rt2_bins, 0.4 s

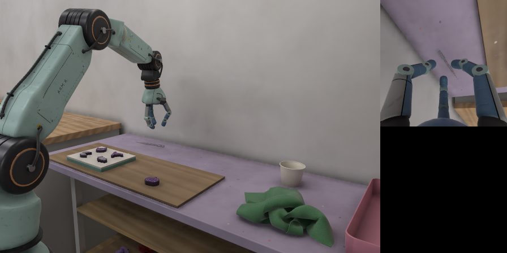R 553 199 110, 17 5 -98, -65 76 -7, 36, tips 0 -26 147, 22 13 146, -23 13 146. Camera -215 -677 357, 72 65 -22, 67 -74 1

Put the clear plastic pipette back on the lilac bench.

0 84 114 156 145 78 125 190 128 128 128 128 128 128 128 128 128
